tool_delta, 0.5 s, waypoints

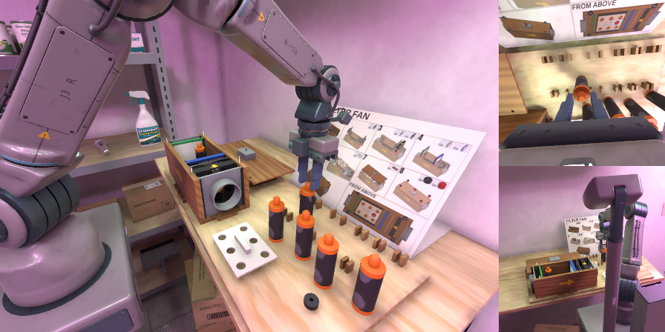R 135 275 489, 0 100 -1, 49 0 -87, 32. Base. Camera 416, -2 42 91, 100 4 0

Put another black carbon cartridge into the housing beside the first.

R499500509 B500500500
